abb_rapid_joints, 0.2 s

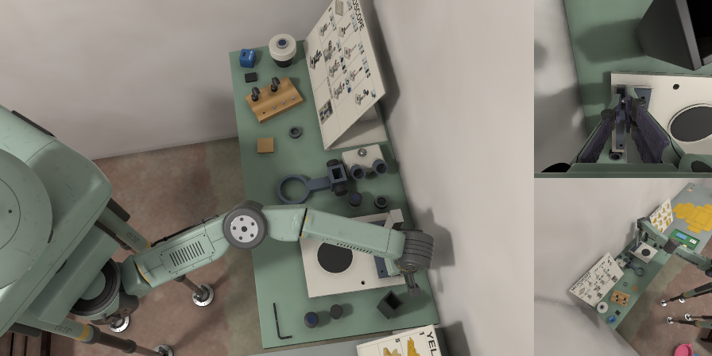R joints -59 106 117 47 65 85 65, 751 442 51, -6 7 -100, -74 -67 0, 5. Torso joints 598. Base. Camera 735 72 1295, -30 30 -90, 84 54 -10
MoveAbsJ [-58.8,106.3,117.1,46.5,64.6,85.0,65.5], vmax, fine, tool0;
g_MoveTo 5.3;
Set_torso [598.4];
Set_base [0.0,0.0,0.0];

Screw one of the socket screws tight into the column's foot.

MoveAbsJ [-59.3,105.9,116.1,46.8,65.5,84.8,91.7], vmax, fine, tool0;
g_MoveTo 2.3;
